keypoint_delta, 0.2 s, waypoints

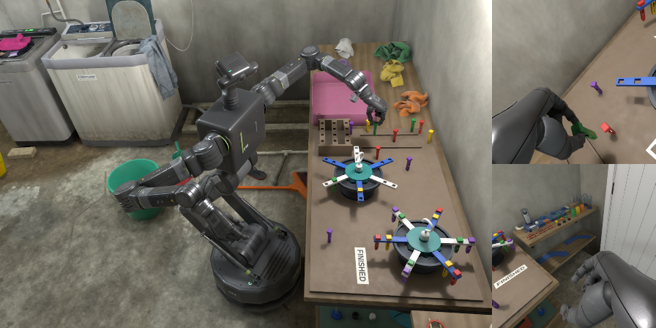R -134 1082 884, 62 76 20, 31 -1 -95, 23, tips 14 20 124, 15 74 125, 7 43 74, -10 41 66, -21 40 60. L 455 1139 1492, 2 100 0, -91 2 41, 7, tips 15 -31 124, 16 -60 126, 6 -46 62, -10 -42 56, -22 -42 51. Base. Camera 1352, -8 66 75, 99 12 0

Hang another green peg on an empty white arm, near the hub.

R500500500499500504501500496t500500500i500500500m500500500r500500500l500500500 L460495461503500496493501506t501489497i501511497m500501501r500500500l500500500 B500500500
